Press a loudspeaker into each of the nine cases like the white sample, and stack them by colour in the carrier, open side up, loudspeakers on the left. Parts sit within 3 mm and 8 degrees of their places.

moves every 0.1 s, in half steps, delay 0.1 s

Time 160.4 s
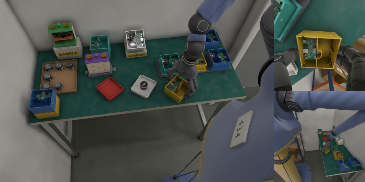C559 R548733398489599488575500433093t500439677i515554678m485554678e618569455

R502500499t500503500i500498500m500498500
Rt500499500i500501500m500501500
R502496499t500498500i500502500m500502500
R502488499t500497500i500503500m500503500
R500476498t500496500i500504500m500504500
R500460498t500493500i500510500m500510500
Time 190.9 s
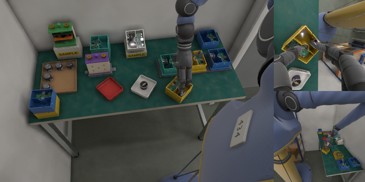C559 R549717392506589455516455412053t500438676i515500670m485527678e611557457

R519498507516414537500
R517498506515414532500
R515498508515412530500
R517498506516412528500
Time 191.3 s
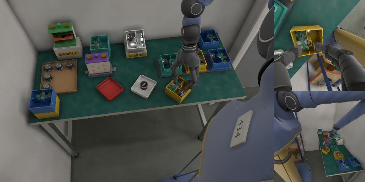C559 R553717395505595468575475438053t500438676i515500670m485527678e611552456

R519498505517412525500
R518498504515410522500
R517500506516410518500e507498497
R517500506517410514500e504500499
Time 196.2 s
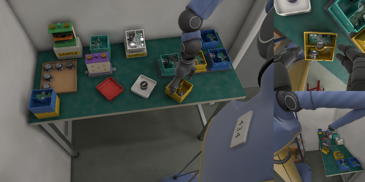C559 R548724397500600500566500575102t500437677i515561678m485561678e608567458

R502544499t500496500
R501538496
R502526499
hold
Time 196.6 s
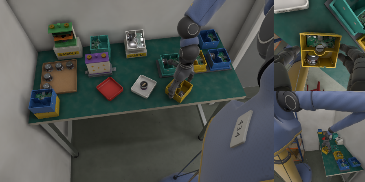C559 R548732397500600500566500575112t500432677i515566678m485566678e607574459

R501502496
hold
hold
Rt500507500i500496500m500496500
Rt500508500i500488500m500489500
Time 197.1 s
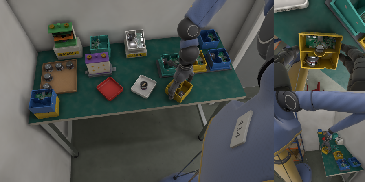C559 R548733397500600500566500575111t500432677i515566678m485566678e607575459

Rt500506500m500489500
Rt500506500i500495500m500495500
Rt500499500i500500501m500499500
Rt500505500i500496500m500496500
Rt500511500i500491500m500491500
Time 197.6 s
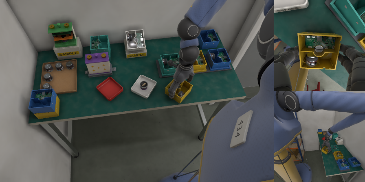C559 R548733397500600500566500575098t500438677i515558679m485558678e607575459

Rt500512500i500490499m500490500
R500496498t500515500i500487500m500487500
R502486499500502500500t500515500
R504476501500506500500t500516500
R508460510500520500500i500488499
R513448522500538500500
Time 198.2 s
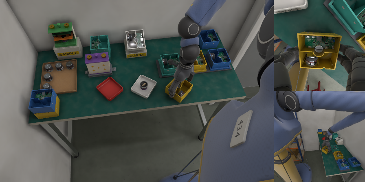C559 R548731398500600499567501574095t500439677i515556678m485556678e607573459

R519440540502560500500
R527440550500578500500
R532446557500588500500e525398481
R533452561500594500500
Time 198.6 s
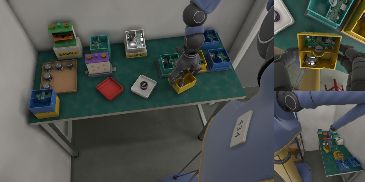C559 R552720406500600500591500541095t500439677i515556678m485556678e610555457

R530458563500596502500
R533464561500596502500
R533470561500596500500
R532474563500596500500
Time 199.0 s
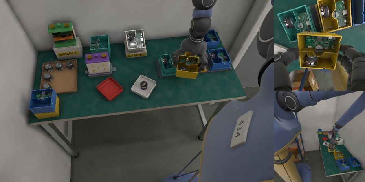C559 R558712419500600500596500473095t500439677i515556678m485556678e615537452

R533480561500596502500
R533486559500594502500e521470482
R530496554500586500500e519488488
R527508550500576500500
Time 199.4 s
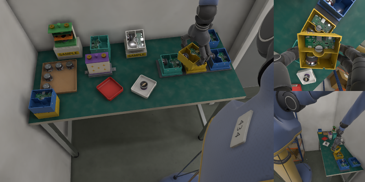C559 R565708433500600500556500417095t500439677i515556678m485556678e618526448

R520518536502556500500
R513520524502536500500
R506520510502518500500
R502514500
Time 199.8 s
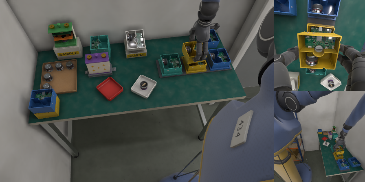C559 R569712441500600500516500401095t500439677i515556678m485556678e620528448

hold
hold
hold
R507498497
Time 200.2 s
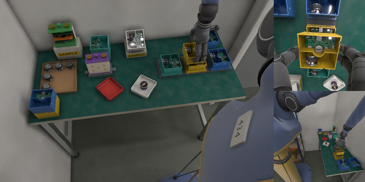C559 R569714442500600501514501401095t500439677i515556678m485556678e620529449

R513502497
R518504494500502502500
R520506492
R517508496500500502500
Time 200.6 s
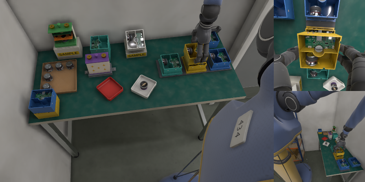C559 R572715441499600500513500401095t500439677i515556678m485556678e620529449

R511512496
R505508497
R501504496
hold
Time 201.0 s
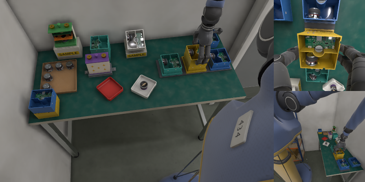C559 R573718441499600500513500401095t500439677i515556678m485557678e620530449

hold
Rt500512500i500491500m500491500
Rt500504500i500497500m500497500
R500498498t500499500i500501500m500501500
R500494498t500498500i500502500m500502500
R500486498t500497500i500503500m500503500
R501476496t500496500i500504500m500504500
R501460496t500493500i500509500m500508500
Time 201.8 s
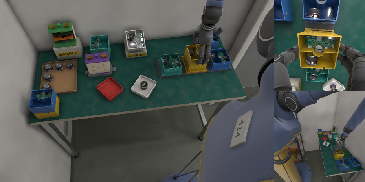C559 R573717441499600500513500401100t500436677i515559678m485559678e620530449

R500452498t500496500i500507500
R500456498t500499500
R501468496
hold
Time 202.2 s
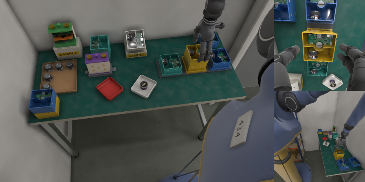C559 R573709441498600500513501401112t500431677i515566678m485566678e621522446

hold
R500498498
hold
R499496496
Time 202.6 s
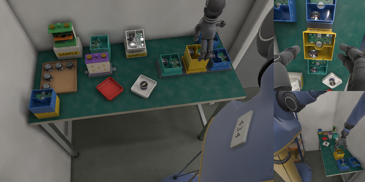C559 R573707441499600500513500401112t500432677i515566678m485566678e621520445

R487496493
R472496487
R445496479
R421494469500500502500
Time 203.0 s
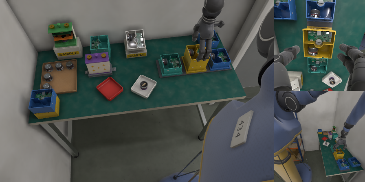C559 R571706440498600500513500401112t500432677i515566678m485566678e621521445

R398492462
R385492456500500502500
R377494455499500504500e480590532
R375494454e478602534
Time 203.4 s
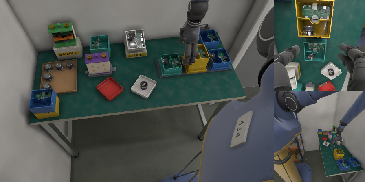C559 R551706433497600500513500401112t500432677i515566678m485566678e618532450

R378492453e467612533
R378492453500500502500e462618530
R377492455501500504500
R377492455
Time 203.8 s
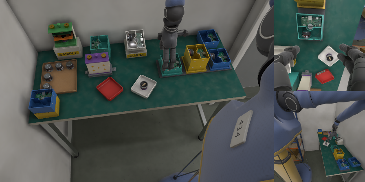C559 R525704423495600499513500401112t500432677i515566678m485566678e611555457

R381492454
R383492454500500502500
R381492456
R381492454501500502500
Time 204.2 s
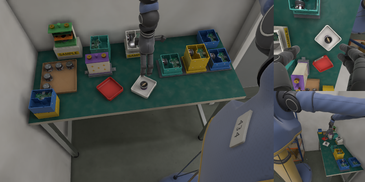C559 R499703414493600499513500401112t500432677i515566678m485566678e597585460

R399494460501500502500e410592491
R419494469501500502500
R432494474e436542491
R435494472501500502500e433520495
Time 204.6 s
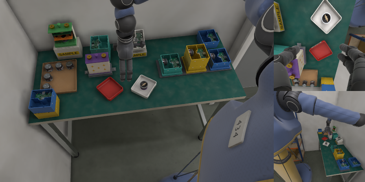C559 R478702406492600498513500401112t500432677i515566678m485566678e578605458

R431494471e429504498
R426494472500500502500e427498497
R425494470500500502500e427498495
R412492465e412500490
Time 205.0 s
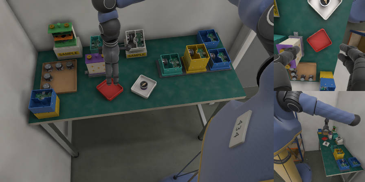C559 R463702401491600498514500401112t500432677i515566678m485566678e561609456

R395490459501500504500e395502482
R383490456e389502476
R380492453499500504500e388502469
R380490453e389504464
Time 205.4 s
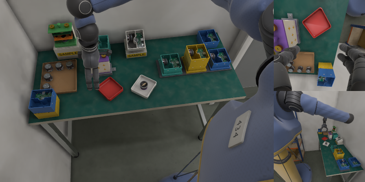C559 R441701393489599498513500401112t500432677i515566678m485566678e539609452

R381490456501500504500e393506458
R381490456e398506455
R379490455501500504500e399506449
R381492454501500504500e406508447
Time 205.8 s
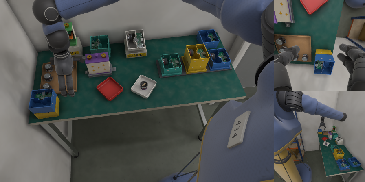C559 R415699384488599498514500401112t500432677i515566678m485566678e515610443

R385494454501500504500e409504443
R402506461501500504500e421488453
R423518470e436472464
R451530480501500504500e459470480
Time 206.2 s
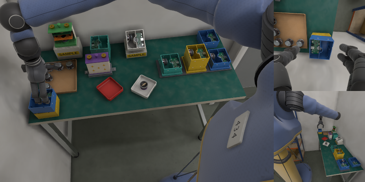C559 R391700374486599498514500401112t500432677i515566678m485566678e495609431

R474534490e478476491
R493530496e492486498
R500518498e496492499
R502506499e500500500
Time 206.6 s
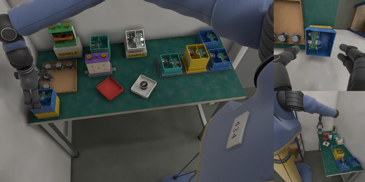C559 R383706372485599498514500401112t500432677i515566678m485566678e488603428

Re500500500
R503498497
hold
hold
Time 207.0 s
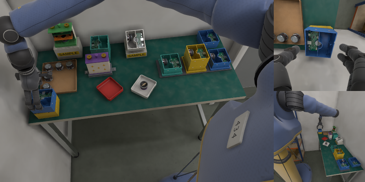C559 R383708372485599498514500401112t500432677i515566678m485566678e488602428

hold
R502496499
R504496499
hold
hold
